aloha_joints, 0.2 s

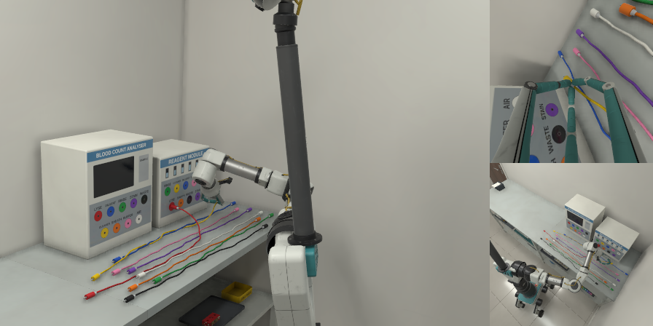R joints 77 93 -53 90 -143 97 85, 438 -836 975, -3 -80 -60, 13 59 -80, 4, tips 0 -7 198, 7 4 199, -9 5 199. Torso joints 222. Base. Camera -2 1280 1660, 15 -96 -23, -98 -17 6
[1.336, 1.616, -0.929, 1.564, -2.501, 1.702, 1.486, 0.02, 0.000, -0.007, 0.198, 0.007, 0.004, 0.199, -0.009, 0.005, 0.199, 0.222, 0.000, 0.000, 0.000]

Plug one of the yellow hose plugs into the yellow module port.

[1.331, 1.750, -0.941, 1.724, -2.375, 1.551, 1.403, 0.00, 0.000, 0.002, 0.195, -0.006, -0.004, 0.193, 0.005, -0.003, 0.193, 0.222, 0.000, 0.000, 0.000]
